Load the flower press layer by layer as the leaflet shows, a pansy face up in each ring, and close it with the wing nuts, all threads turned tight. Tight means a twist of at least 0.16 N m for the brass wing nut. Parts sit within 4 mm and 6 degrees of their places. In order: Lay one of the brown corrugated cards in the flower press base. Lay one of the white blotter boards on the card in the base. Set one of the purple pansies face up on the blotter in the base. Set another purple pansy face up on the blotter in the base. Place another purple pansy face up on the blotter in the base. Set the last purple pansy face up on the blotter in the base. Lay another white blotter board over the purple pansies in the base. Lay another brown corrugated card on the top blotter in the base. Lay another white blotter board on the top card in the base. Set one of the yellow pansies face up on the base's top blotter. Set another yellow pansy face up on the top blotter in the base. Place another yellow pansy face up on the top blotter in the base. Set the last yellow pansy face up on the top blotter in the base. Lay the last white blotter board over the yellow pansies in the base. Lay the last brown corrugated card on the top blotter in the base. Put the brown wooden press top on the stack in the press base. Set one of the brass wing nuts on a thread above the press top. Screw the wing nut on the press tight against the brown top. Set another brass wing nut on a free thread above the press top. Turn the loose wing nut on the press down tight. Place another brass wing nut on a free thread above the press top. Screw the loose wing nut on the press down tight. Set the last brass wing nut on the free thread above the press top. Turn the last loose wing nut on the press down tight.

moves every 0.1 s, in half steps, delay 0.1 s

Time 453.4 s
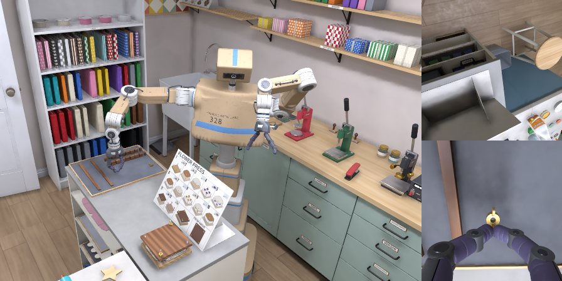C528 R385773673500600500580500560000t500494645i500508646e399683721 L568705617499591458548463420126t500601627i500400630e619631666

R533468471500400500500
R535470470501396501500e513472469
R538468470500392500500e516470466
R536468471500394500500e516472469
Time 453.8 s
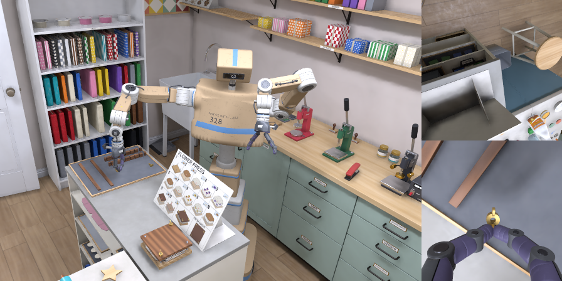C528 R392767666500600500520500598000t500494645i500508646e401678717 L568705617499591458548464420126t500601627i500400630e619631666

R536468468500390500500
R536470468500392500500
R536470468500392500500
R536468468499390499500
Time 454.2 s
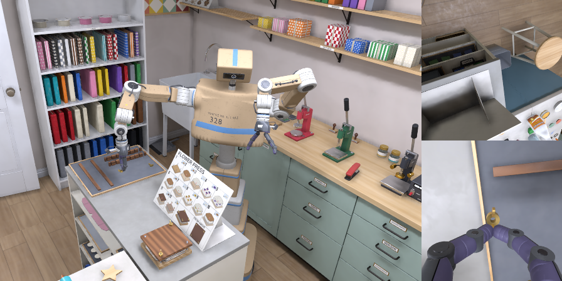C528 R399761659500600500444500583000t500494645i500508646e404673711 L568705617499591458548463420126t500601627i500400630e619631666

R533470471499398499500
R529474475500410500500
R524480481500432500500
R517484488500454500500
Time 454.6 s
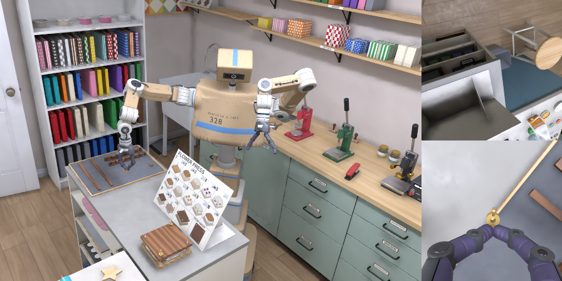C528 R405756653500600500402500522000t500494645i500508646e409667704 L568705617499591458548463420126t500601627i500400630e619631666

R510490496500476500500
hold
R503496503500498500500
hold
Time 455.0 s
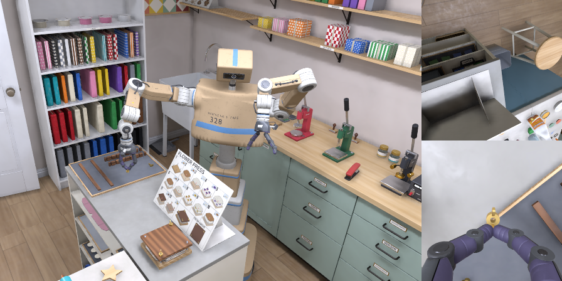C528 R406755652500600500401500511000t500494645i500508646e410666703 L568705617499591458548463420126t500601627i500400630e619631666

hold
B502502502
B508508507
B517516515
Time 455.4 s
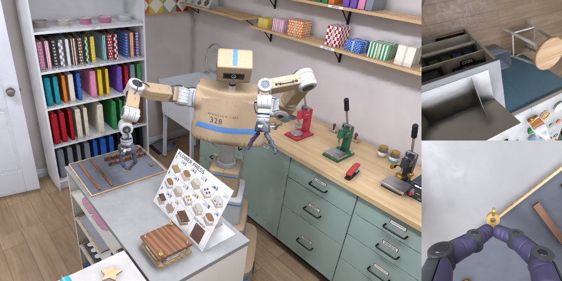C528 R407755651500600500401500511000t500494645i500508646e410666703 L569704617499591458548463420126t500601627i500400630e619631665

B525524522
B532530528
B536534531
B536535532
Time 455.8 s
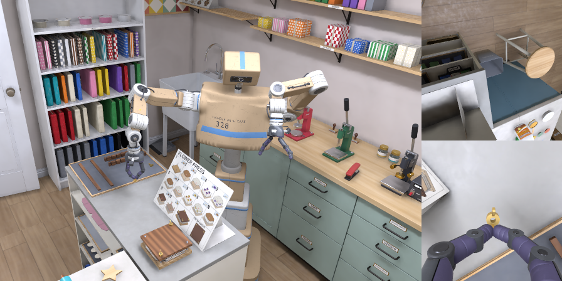C528 R422755628500600500400500504000t500494645i500508646e420666682 L586705605502591458554464424126t500601627i500400630e631631659

B535534532
B531529528
B524523522
B515514514
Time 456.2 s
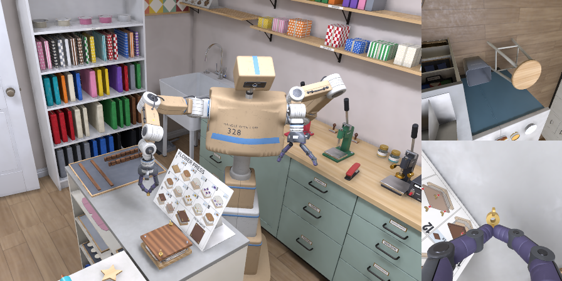C528 R441755602500600500400500495000t500494645i500508646e435666656 L607705593505591458560464429126t500601627i500400630e647631651

B508507506
B507505505
B513508510
B521513516
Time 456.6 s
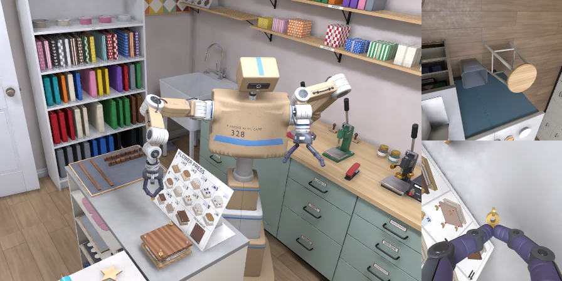C528 R446755596500600500400500493000t500494645i500508646e440666648 L612704592507590458562463430126t500601627i500400630e653631648

B528519521
B533523525
B537525529
R500496506t500516492i500475486 B538525529
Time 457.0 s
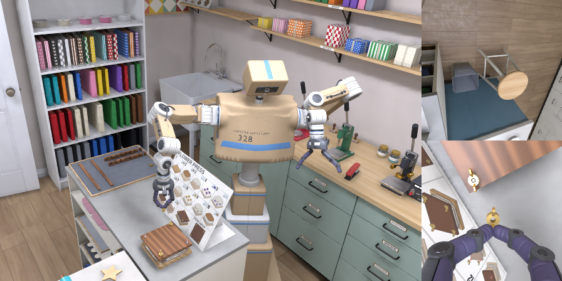C528 R463755574500600500401500486000t500494645i500508646e452666628 L628705580509591459566464434126t500601627i500400630e663631642

B537525528
B533522525
B527518521
B520513515
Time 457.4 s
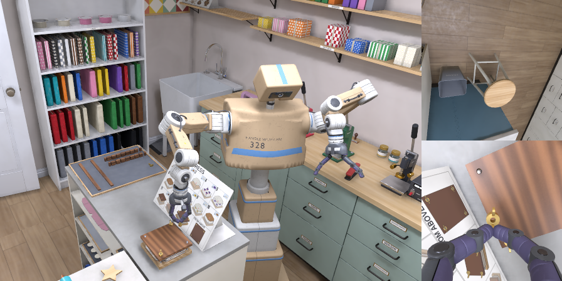C528 R484755550500600500403500478000t500494646i500508646e470666601 L648705571513591460571464440126t500601627i500400630e679631634

B511507508
hold
hold
hold
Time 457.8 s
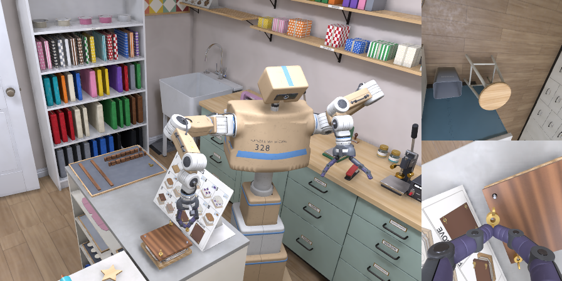C528 R487755547500600500403500476000t500494646i500508646e472666597 L651705570513591460572463441126t500601627i500400630e682631633

hold
hold
hold
hold
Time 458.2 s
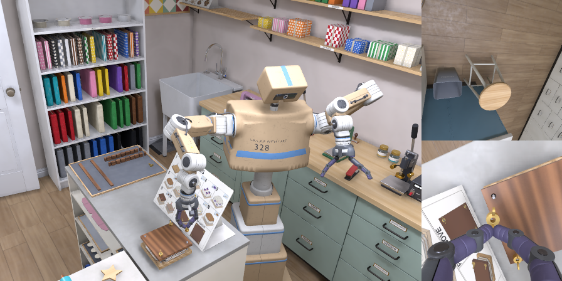C528 R487755547500600500403500476000t500494646i500508646e473666596 L651705569513591460572464441126t500601627i500400630e682631633

hold
hold
hold
hold
hold
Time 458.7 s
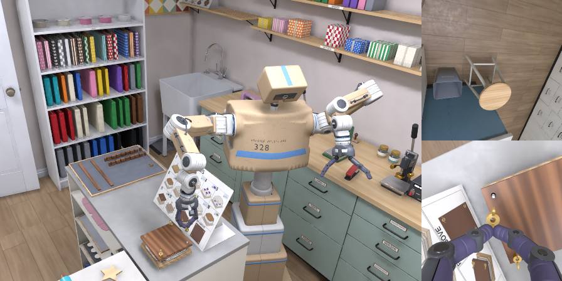C528 R487755547500600500403500476000t500494646i500508646e473666596 L651705570513591460572463441126t500601627i500400630e682631633

hold
R501500501500498500500
R501506499499496501500
R503514494499492501500
R504522490496490502500
